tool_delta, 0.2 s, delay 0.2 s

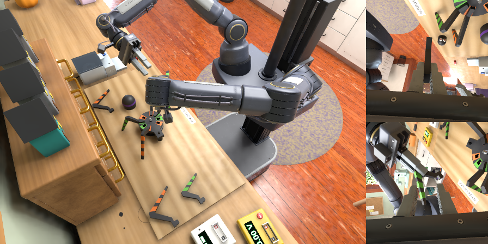R -134 580 648, 66 35 -66, -40 91 8, 32. L -52 606 572, 5 70 71, -99 10 -3, 9. Base. Camera 821, 0 82 58, 100 0 0

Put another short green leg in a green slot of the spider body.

R500500500 L521501518502527545491 B500500500
